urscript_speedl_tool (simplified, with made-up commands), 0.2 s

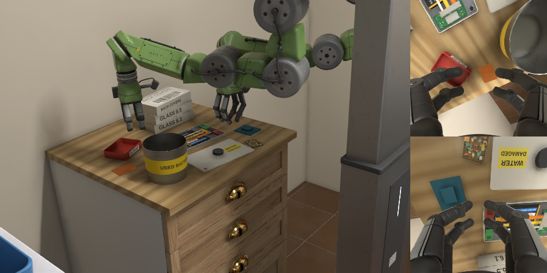R 45 673 1621, -6 100 -5, -76 -7 -64, 18, tips 18 -17 146, 18 17 146, -18 17 147, -18 -17 146. L -251 607 1435, 2 100 4, 26 3 -97, 49, tips 18 33 131, 18 -32 131, -18 -33 131, -18 33 131. Base. Camera 1628, -2 41 91, 100 6 0

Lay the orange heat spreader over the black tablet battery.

right: speedl(in_tool([0.000, 0.000, 0.000, 0.00, 0.00, 0.00]), a=5)
right: rq_move(217)
right: set_thumb([0.000, 0.000, 0.000])
right: set_index([0.000, 0.000, 0.000])
right: set_middle([0.000, 0.000, 0.000])
right: set_ring([0.000, 0.000, 0.000])
left: speedl(in_tool([-0.105, 0.056, 0.014, -0.06, -0.03, -0.69]), a=5)
left: rq_move(155)
left: set_thumb([0.000, 0.000, 0.000])
left: set_index([0.000, 0.000, 0.000])
left: set_middle([0.000, 0.000, 0.000])
left: set_ring([0.000, 0.000, 0.000])
set_base([0.000, 0.000, 0.00])
